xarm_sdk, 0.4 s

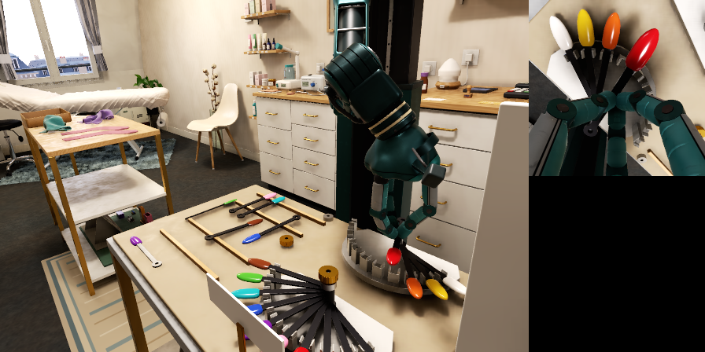R 468 273 103, 0 0 -100, 21 -98 0, 0, tips 0 -9 152, 6 4 152, -7 4 151. Base. Camera 942 424 377, -71 -61 -35, -63 77 -6
arm.set_servo_cartesian([467.6, 273.2, 103.4, -179.8, 0.0, 12.2])
arm.set_gripper_position(0)
arm.move_thumb(0.0, -9.2, 152.4)
arm.move_index(6.3, 3.6, 151.6)
arm.move_middle(-6.6, 3.8, 151.3)
base.move(0.0, 0.0, 0.0)

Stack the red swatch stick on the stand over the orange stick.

arm.set_servo_cartesian([467.4, 272.6, 98.4, -180.3, 0.2, 11.7])
arm.move_thumb(0.0, -0.8, 148.2)
arm.move_index(-2.5, -1.4, 145.8)
arm.move_middle(1.5, -1.1, 146.2)
